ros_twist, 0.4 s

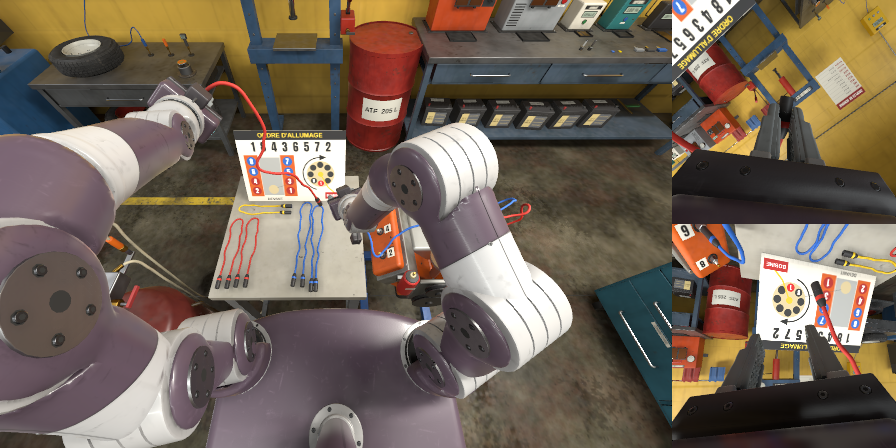R 485 -13 1160, 76 17 -62, -35 92 -17, 50. L 499 274 1454, 93 18 -32, 13 66 74, 14. Base. Head 0 57. Camera 12 1 1746, 54 0 -84, 0 -100 0

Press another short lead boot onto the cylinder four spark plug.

right_twist: {linear: {x: 0.020, y: 0.142, z: -0.107}, angular: {x: -0.32, y: 0.05, z: 0.21}}
right_gripper: {position: 0.050}
left_twist: {linear: {x: 0.000, y: 0.002, z: -0.001}, angular: {x: 0.00, y: 0.00, z: 0.00}}
left_gripper: {position: 0.000}
cmd_vel: {linear: {x: 0.000, y: 0.000}, angular: {z: 0.000}}
head: {pan: 0.00, tilt: 0.00}
